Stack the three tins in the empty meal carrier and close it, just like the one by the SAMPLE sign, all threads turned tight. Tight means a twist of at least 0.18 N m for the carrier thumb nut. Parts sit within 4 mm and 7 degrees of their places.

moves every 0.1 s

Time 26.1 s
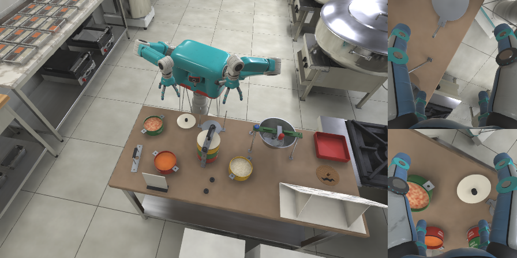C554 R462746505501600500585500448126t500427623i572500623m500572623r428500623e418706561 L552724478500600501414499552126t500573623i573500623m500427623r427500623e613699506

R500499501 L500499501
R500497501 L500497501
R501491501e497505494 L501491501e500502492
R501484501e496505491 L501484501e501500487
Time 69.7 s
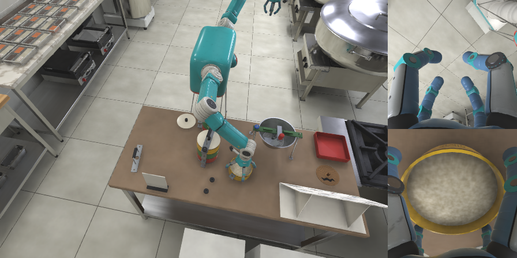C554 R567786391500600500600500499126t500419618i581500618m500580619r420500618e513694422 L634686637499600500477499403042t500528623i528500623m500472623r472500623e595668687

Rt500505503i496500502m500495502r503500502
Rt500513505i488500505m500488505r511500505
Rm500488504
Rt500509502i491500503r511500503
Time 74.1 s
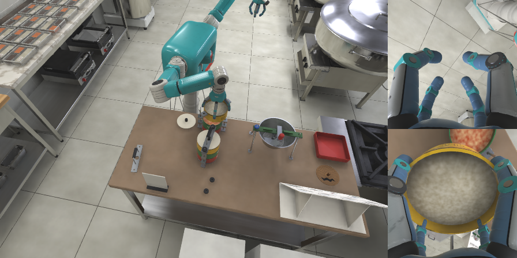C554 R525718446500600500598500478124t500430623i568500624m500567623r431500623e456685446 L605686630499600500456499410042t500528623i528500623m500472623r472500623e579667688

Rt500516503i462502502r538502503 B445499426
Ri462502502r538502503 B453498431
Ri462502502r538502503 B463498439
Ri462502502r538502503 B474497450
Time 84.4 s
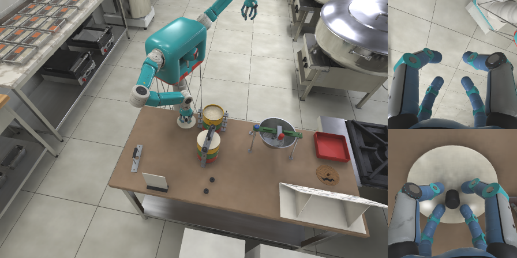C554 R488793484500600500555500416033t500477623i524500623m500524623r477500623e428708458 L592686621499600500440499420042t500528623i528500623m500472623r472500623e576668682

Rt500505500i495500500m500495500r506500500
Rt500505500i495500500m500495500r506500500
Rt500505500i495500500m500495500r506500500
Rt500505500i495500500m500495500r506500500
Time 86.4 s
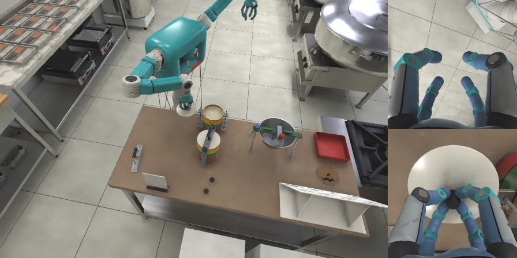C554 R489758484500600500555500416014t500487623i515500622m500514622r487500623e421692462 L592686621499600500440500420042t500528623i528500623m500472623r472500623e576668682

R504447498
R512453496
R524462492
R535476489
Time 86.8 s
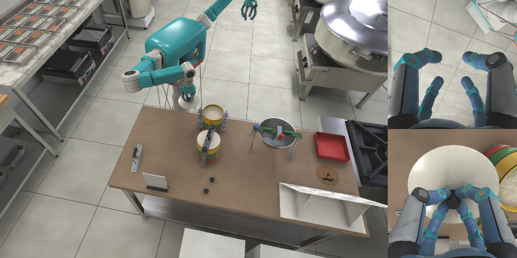C554 R495738482500600500555500416014t500487623i515500622m500514622r488500623e425687463 L592686621499600500440500420042t500528623i528500623m500472623r472500623e576668682

R543490486
R548499485
R548503484
R545504485e541504502
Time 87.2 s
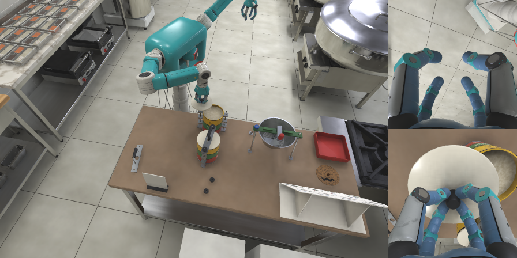C554 R515737475500600500555500416014t500487623i515500622m500514622r488500623e444688461 L592686621499600500440499420042t500528623i528500623m500472623r472500623e576668683

R540504487e537503504
R531503490e529503504
R522502493
R512500496
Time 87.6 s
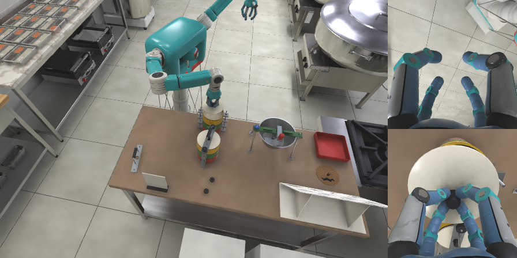C554 R529739470500600500554500416014t500487623i515500622m500514622r488500623e457689463 L592686621499600500440499420042t500528623i528500623m500472623r472500623e576667683

hold
hold
R499499501
R499506501500500500500
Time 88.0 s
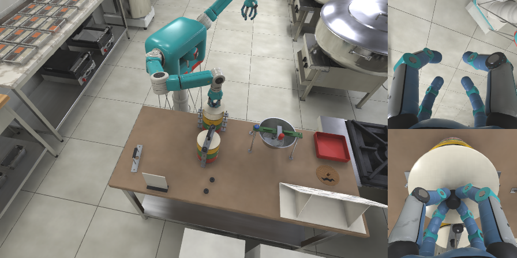C554 R530739470500600500554500416014t500487623i515500622m500514622r488500623e458690463 L592686621499600500440499420042t500528623i528500623m500472623r472500623e576667683

R498514501
R498518501500500501500
R499518500
R499514501
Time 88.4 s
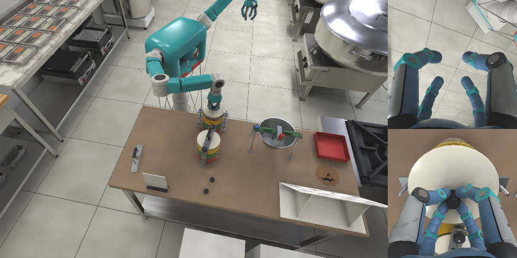C554 R530747470499600500555501416014t500487623i515500622m500514622r488500623e459693462 L592686621499600500440499420042t500528623i528500623m500472623r472500623e576667683

R499510501
R499507500
R499507500t500512493i482500490m500483490r518500489
Rt500504498i494500497m500494497r507500497
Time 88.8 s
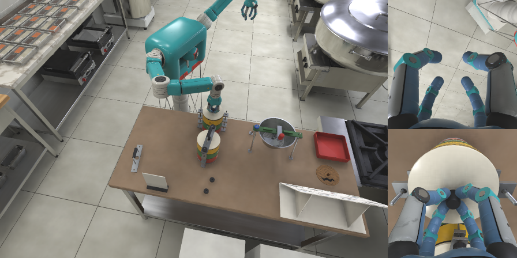C554 R530752470499600500554501416014t500487623i515500622m500514622r487500623e459695462 L592686621499600500440499420042t500528623i528500623m500472623r472500623e576667683

R499500501t500499500i501500500m500501500r499500500
Rt500498500i502500500m500502500r498500500
Rt500497500i503500500m500503500r497500500
Rt500496500i504500500m500504500r496500500
Rt500489500i511500500m500511500r488500500
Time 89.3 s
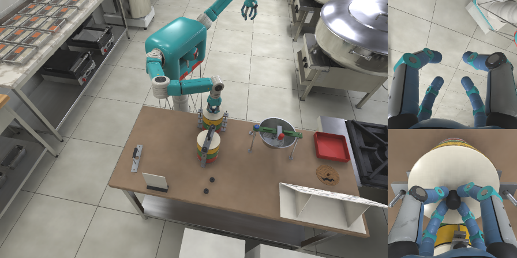C554 R530752470499600500555501416021t500483623i518500623m500518623r484500623e458695462 L592686621499600500440499420042t500528623i528500623m500472623r472500623e576667683

Ri508500500m500509500
hold
hold
R500496500
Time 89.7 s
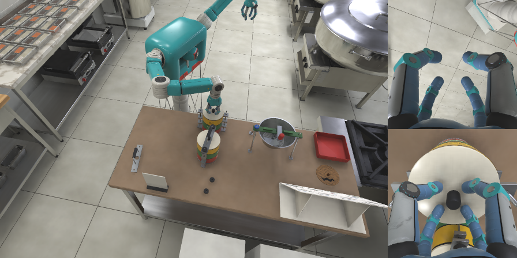C554 R530752470499600500555501416039t500474623i526500623m500526623r474500623e458695462 L592686621499600500440499420042t500528623i528500623m500472623r472500623e576667683

R499486500
R497475500t500495500i505500500m500504500r496500499
R489470496500503499500t500494500i507500500m500506500r494500499
R478472490500507499500r495500500
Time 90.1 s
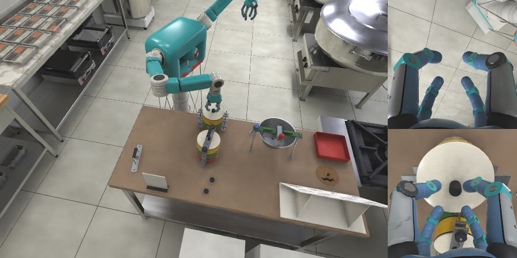C554 R528744469499600500553500415046t500470623i529500623m500529623r471500623e456692462 L592686621499600500440499420042t500528623i528500623m500472623r472500623e576667683

R465482484500511499500e464489497
R456496480500513500500
R455505479500515500500
R456509479500517500500
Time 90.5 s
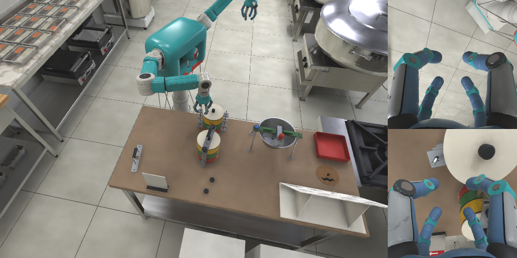C554 R511741461500600500536500407052t500468623i533500623m500533623r468500623e439690461 L592686621499600500440499420042t500528623i528500623m500472623r472500623e576668682

R455512479501518501500
R452513478501518501500
R451514477500517500500
R451514477500517500500
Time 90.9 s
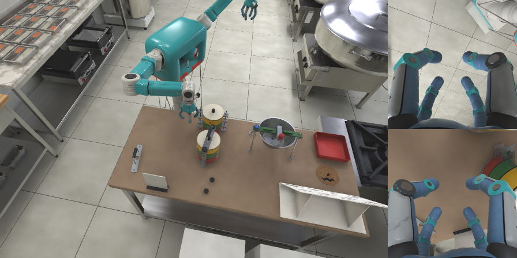C554 R491747451500600500510500400052t500468623i533500623m500533623r468500623e419691463 L592686621499600500440499420042t500528623i528500623m500472623r472500623e576668682

R452513477500517500500
R453513477500516500500
R452514477500517500500
R451514477500517500500
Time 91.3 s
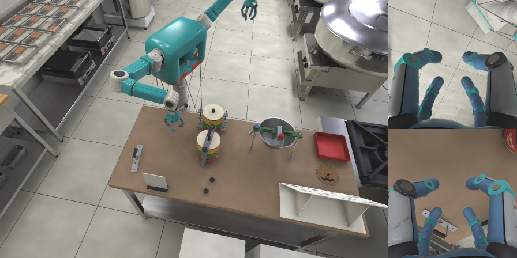C554 R470753441500600500484501401052t500468623i533500623m500533623r468500623e403691469 L592686621499600500440499420042t500528623i528500623m500472623r472500623e576668682

R451514477500517500500
R452514477500517500500
R452514477500517501500
R452514477500517501500
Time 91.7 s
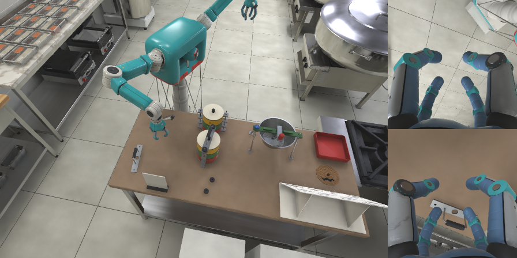C554 R448760431500600501459501409052t500468623i533500623m500533623r468500623e394690475 L592686621499600500440499420042t500528623i528500623m500472623r472500623e576668682

R453514477499517500500
R452514477499517500500
R453513478500516500500
R455513478500516500500
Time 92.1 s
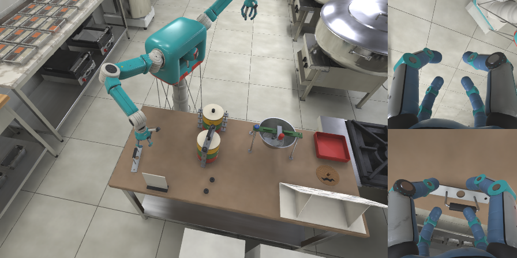C554 R427766421500600500437500422052t500468623i533500623m500533623r468500623e390689479 L592686621499600500440499420042t500528623i528500623m500472623r472500623e576668682

R463511482500513500500
R471508487500510500500
R481505491500507500500
R488503494499504500500
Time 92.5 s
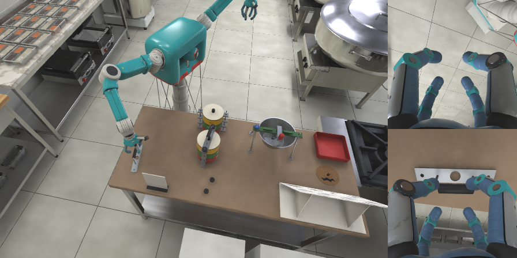C554 R414770415500600501426501433052t500468623i533500623m500533623r468500623e391690478 L592686621499600500440499420042t500528623i528500623m500472623r472500623e576668682

hold
R498499500
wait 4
R500499500
hold
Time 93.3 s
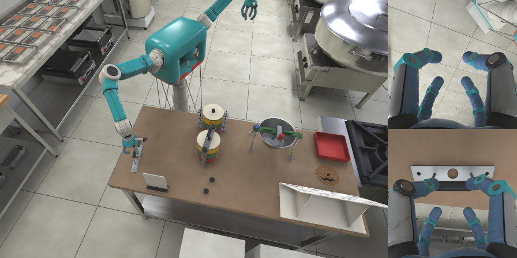C554 R413771414500600500425500434052t500468623i533500623m500533623r468500623e390690478 L592686621499600500440499420042t500528623i528500623m500472623r472500623e576668682

hold
R500506499
R500512498
R499515499
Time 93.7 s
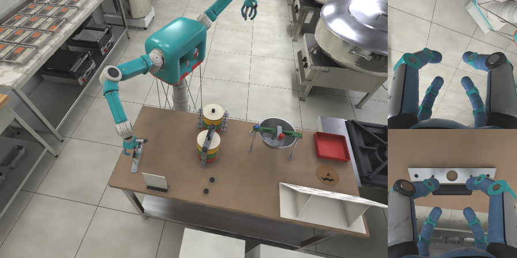C554 R413775413500600500425500434052t500468623i533500623m500533623r468500623e391691477 L592686621499600500440499420042t500528623i528500623m500472623r472500623e576668682

R499515500
R500513501
R500511500
R500507500
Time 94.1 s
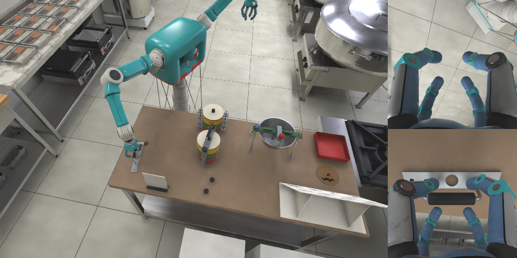C554 R413781413500600500425500434052t500468623i533500623m500533623r468500623e393693475 L592686621499600500440499420042t500528623i528500623m500472623r472500623e576668682

hold
hold
R499498501t500504500i497500500m500496500r504500500
Ri496500500r505500500
Rt500504500i496500500m500496500r505500500
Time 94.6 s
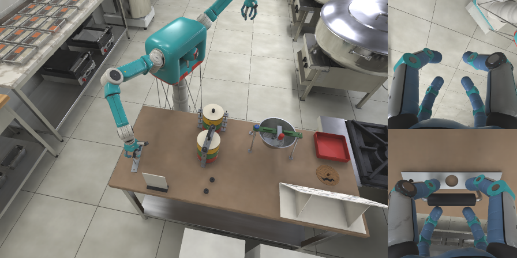C554 R413781413500600500425500434047t500470623i531500623m500530623r470500623e393693475 L592686621499600500440499420042t500528623i528500623m500472623r472500623e576668682

Rt500504500i496500500m500496500r505500500
Rt500504500i496500500m500496500r505500500
Rt500504500i496500500m500496500r505500500
Rt500504500i496500500m500496500r505500500
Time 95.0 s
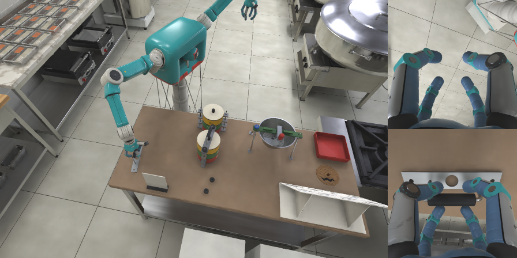C554 R413781413500600500425500434038t500475623i527500623m500526623r476500623e393693475 L592686621499600500440499420042t500528623i528500623m500472623r472500623e576668682

Rt500504500i496500500m500496500r505500500
Rt500504500i496500500m500496500r505500500
Rt500504500i496500500m500496500r506500499
Rt500504500i496500500m500496500r501500499
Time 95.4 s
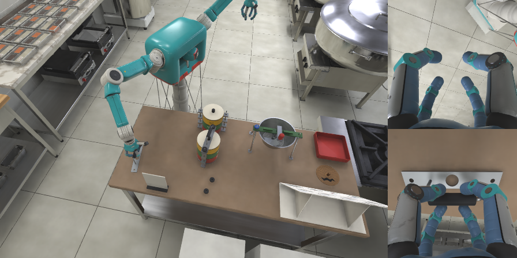C554 R413781413500600500425500434029t500479623i522500623m500521623r480500624e393693475 L592686621499600500440499420042t500528623i528500623m500472623r472500623e576668682

Rt500499500i496500500m500496500
Ri496500500m500500501
Rt500502499i499500499m500498499r503500499
Rt500507498i494500497m500493497r508500497
Rt500510496i489500495m500488494r513500495
R500497501t500510496i487500494m500486494r514500494
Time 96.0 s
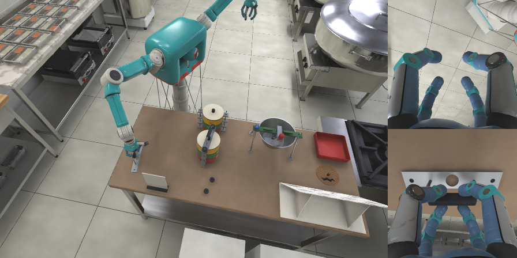C554 R413781413500600500425500434025t500481623i519500622m500519623r481500623e393693475 L592686621499600500440499420042t500528623i528500623m500472623r472500623e576668682

R503488502
R508478504500499500500m500488495
R519473510500494500500
R531472516500488500500
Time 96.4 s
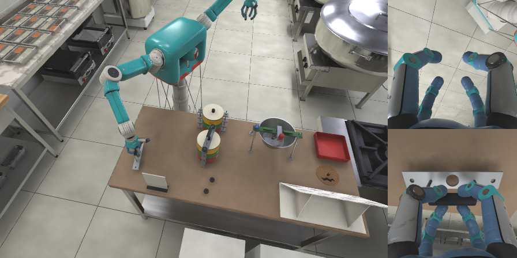C554 R417774416500600500427500431024t500481623i519500622m500519622r481500623e391691477 L592686621499600500440500420042t500528623i528500623m500472623r472500623e576668682

R539473519500485500500
R541475520500484500500
R542476521500485500500
R542476521500485500500
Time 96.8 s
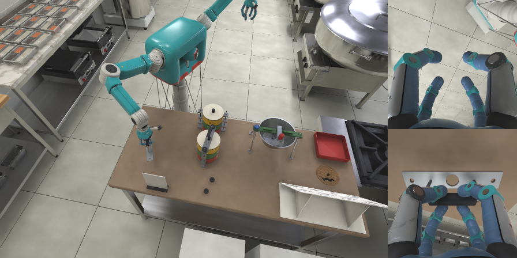C554 R435763424500600500445500416024t500481623i519500622m500519622r481500623e391689478 L592686621499600500440500420042t500528623i528500623m500472623r472500623e576668682

R542476521501485500500
R543476522501485500500
R542476521500485500500
R543476521500485500500
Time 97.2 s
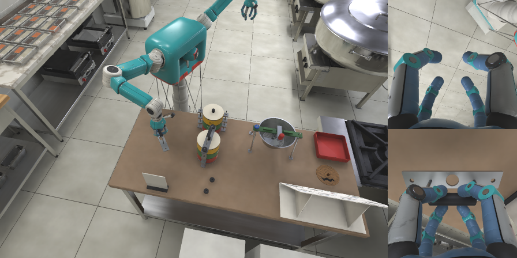C554 R454753433500600500466500406024t500481623i519500622m500519622r481500623e395690474 L592686621499600500440500420042t500528623i528500623m500472623r472500623e576668682

R542476521500485500500
R542476522500484500500
R542476521500485500500
R543476521500485500500e530498486
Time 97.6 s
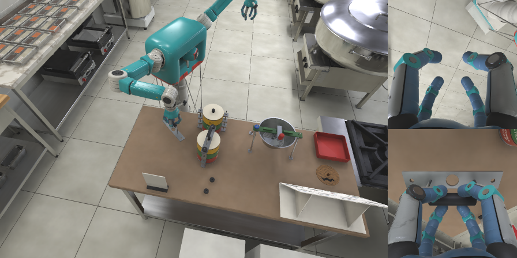C554 R473743442500600500488500401024t500481623i519500622m500519622r481500623e405691468 L592686621499600500440500420042t500528623i528500623m500472623r472500623e576668682

R542476521500485500500
R542476521500485500500
R542477522501484499500t500509496i489500496m501489495
R542478521501483499500
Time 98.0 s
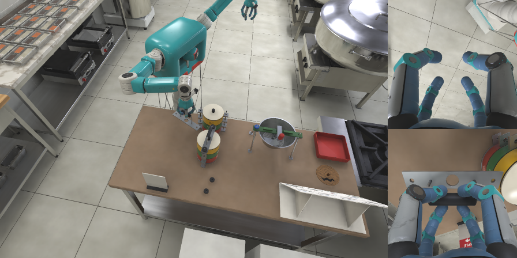C554 R492734451500600500512500401024t500481623i519500622m500519622r481500623e421690463 L592686621499600500440499420042t500528623i528500623m500472623r472500623e576668682

R543480521500484500500
R543484522499486500500
R545488523500486500500
R544493522500487500500
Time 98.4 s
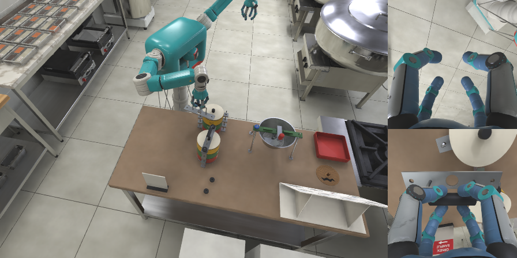C554 R511727460500600500534500406024t500481623i519500623m500519622r481500623e441689461 L592686621499600500440499420042t500528623i528500623m500472623r472500623e576668682

R542498521500486500500
R537500519500485499500e537500506
R529500515500488499500e529497507
R519499511500492500500e519500505
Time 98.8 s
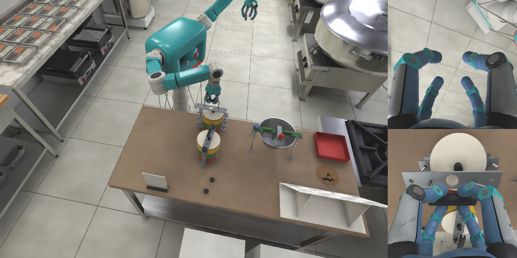C554 R528727468500600500552501415024t500481623i519500623m500519622r481500623e457689463 L592686621499600500440499420042t500528623i528500623m500472623r472500623e576668682

R510499507e511501503
R502499502499499499500i489501495m501489496r513501494
Ri489501495m501489496r513501494
Ri489501495m501489496r513501494
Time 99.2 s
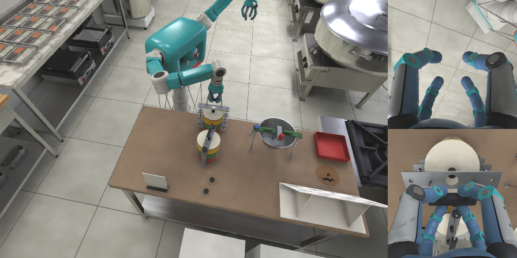C554 R530727470500600500555500417024t500481623i519500623m500519623r481500623e460689464 L592686621499600500440499420042t500528623i528500623m500472623r472500623e576668682

Ri489501495m501489495r513501494
Ri489501495m501489495r513501494
R500500501501500500500i489501495m501489495r513501494
R500502501i489501495m501489495r513501494
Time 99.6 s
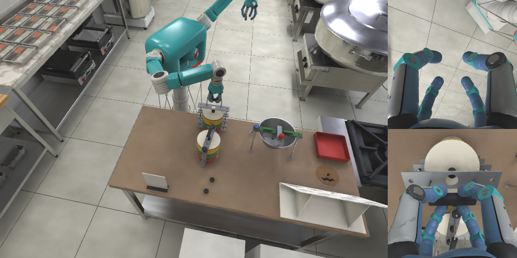C554 R530728470500600500555500417024t500481623i519500623m500519623r482500623e460689464 L592686621499600500440499420042t500528623i528500623m500472623r472500623e576668682

R499503501501500499500i489501495m501489495r513501494
R499503501i489501495m501489495r513501494
R499503501501500499500i489501495m502489495r513501494
R499504501i489501495m502489495r513501494
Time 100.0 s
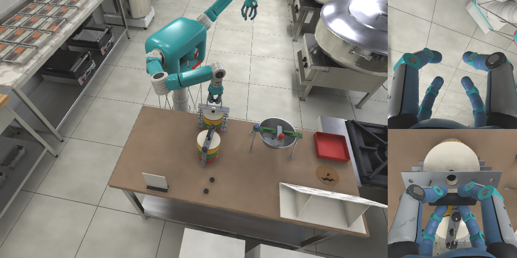C554 R531730470501600502555501417024t500481623i519500623m500519623r482500623e459691463 L592686621499600500440499420042t500528623i528500623m500472623r472500623e576668682

R499504501i489501495m502489495r513501494
R500503501i489501495m502489495r513501494
R499503500i489501495m502489495r513501494
R499504500i489501495m502489495r513501494
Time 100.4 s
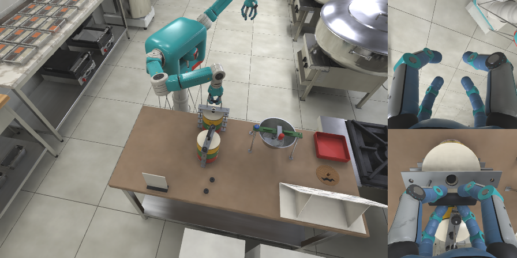C554 R531732470502600502555501417024t500481623i519500623m500519623r482500623e459692463 L592686621499600500440499420042t500528623i528500623m500472623r472500623e576668682

R499504500i489501495m502489495r513501494
R499503501i489501495m502489495r513501494
R499503501i489501495m502489495r513501494
R499503501i489501495m502489495r513501494
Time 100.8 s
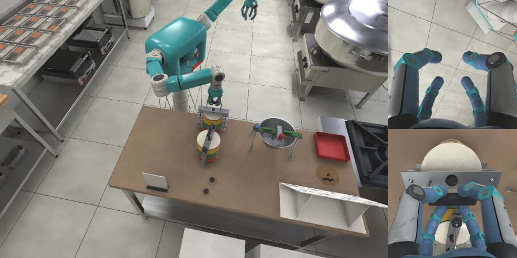C554 R530734470502600502555501417024t500481623i519500623m500519623r482500623e458693462 L592686621499600500440499420042t500528623i528500623m500472623r472500623e576668682

R499503501i489501495m502489495r513501494
R500503501i489501495m502489495r513501494
R500504500i489501495m502489495r513501494
R499504501i489501495m502489495r513501494
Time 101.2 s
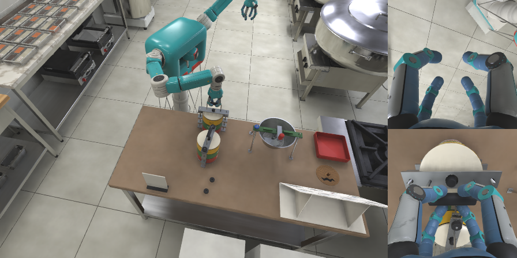C554 R531737470502600502555501417024t500481623i519500623m500519623r482500623e458694462 L592686621499600500440499420042t500528623i528500623m500472623r472500623e576668682

R499502501i489501495m502489495r513501494
R499500500i489501495m502489495r513501494
Ri489501495m502489495r513501494
Ri489501495m502489495r513501494
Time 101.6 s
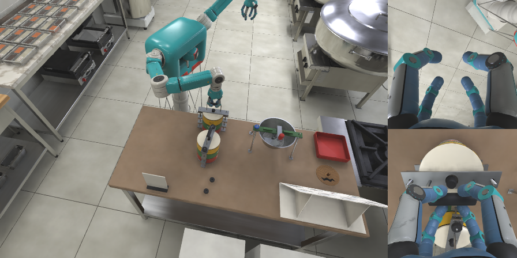C554 R531738470502600502555501417024t500481623i519500623m500519623r482500623e458694462 L592686621499600500440499420042t500528623i528500623m500472623r472500623e576668682

Ri489501495m502489495r513501494
Rt500505498i494501498m501495498r507501497
Rt500499500i500500501m500500501r501500500
Rt500498500i502500500m500501500r499500500
